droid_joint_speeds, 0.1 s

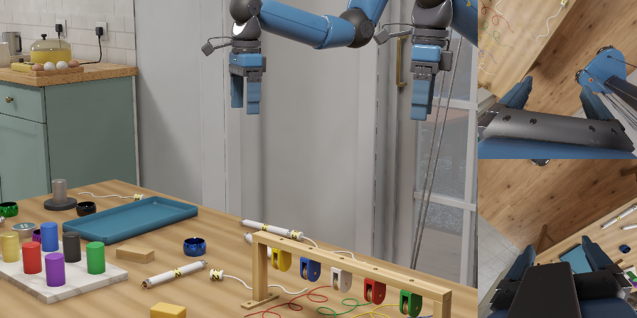R joints 12 22 86 0 -106 -169, 558 -313 223, 3 0 -100, 38 92 1, 94. L joints -5 20 97 1 -112 125, 553 169 269, 8 -2 -100, -87 -49 -6, 94. Torso joints 845. Base. Camera 1795 1027 527, -65 -72 -23, -74 67 -1

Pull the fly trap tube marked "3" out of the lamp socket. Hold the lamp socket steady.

[0.00, 0.01, -0.02, 0.00, 0.01, 0.00, 0.00, 0.00, 0.01, -0.01, 0.00, 0.00, 0.00, 0.00, 0.000, 0.063, -0.024, 0.00]
